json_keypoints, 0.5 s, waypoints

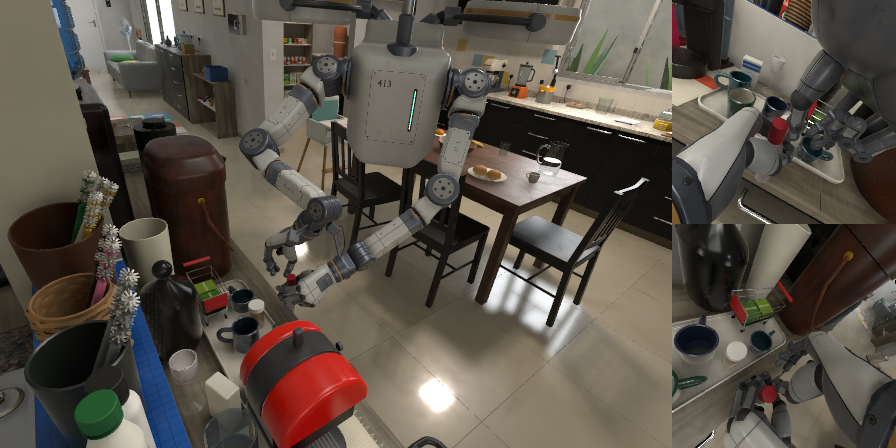R 376 -222 128, 2 1 -100, -29 -96 -1, 17, tips 16 32 124, 25 64 126, 6 65 126, -10 42 62, -22 40 56. L 384 -220 75, -12 -86 -50, -99 14 1, 0, tips 14 -40 123, 21 -47 123, 5 -49 122, -10 -43 55, -22 -42 51. Camera 1075 -9 694, -86 -10 -50, -16 99 7
{"right": {"points": [373.0, -222.5, 248.0, 381.2, -203.8, 128.3, 370.5, -239.4, 127.8], "thumb": [15.6, 32.1, 123.9], "index": [25.1, 64.1, 126.1], "middle": [6.3, 64.6, 125.9], "ring": [-9.7, 41.6, 61.9], "little": [-21.8, 39.9, 56.3]}, "left": {"points": [399.5, -116.7, 134.4, 374.6, -218.5, 75.0, 394.4, -221.3, 74.9], "thumb": [14.4, -39.6, 123.1], "index": [21.5, -47.2, 123.2], "middle": [5.3, -49.4, 122.0], "ring": [-10.4, -43.3, 55.1], "little": [-22.2, -42.3, 50.7]}}

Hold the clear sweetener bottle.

{"right": {"points": [377.9, -218.5, 281.2, 358.0, -195.7, 161.3, 397.1, -240.7, 161.1], "thumb": [14.8, 19.3, 124.0], "index": [24.1, 73.6, 125.0], "middle": [6.3, 73.0, 125.1], "ring": [-9.7, 41.5, 64.9], "little": [-21.6, 39.9, 58.0]}, "left": {"points": [397.2, -121.6, 138.2, 373.2, -222.5, 77.1, 393.0, -225.4, 77.4], "thumb": [20.3, -56.4, 117.2], "index": [18.6, -32.2, 115.1], "middle": [5.2, -44.4, 120.0], "ring": [-10.0, -42.4, 55.8], "little": [-21.8, -42.4, 50.9]}}
